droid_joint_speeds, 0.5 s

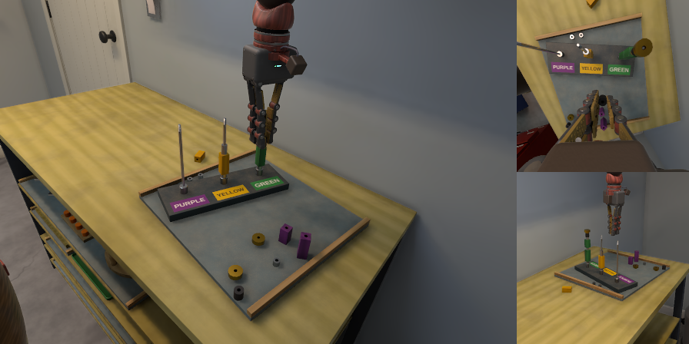R joints 25 25 28 76 0 50 -89, 628 -272 207, 1 -1 -100, 90 -43 1, 15. Torso joints 323. Base. Camera 107 -547 496, 74 40 -54, 51 -85 8

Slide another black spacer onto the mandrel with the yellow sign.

[-0.25, -0.14, -0.01, 0.10, 0.00, 0.06, 0.38, 0.91, 0.000, 0.000, 0.000, 0.000]
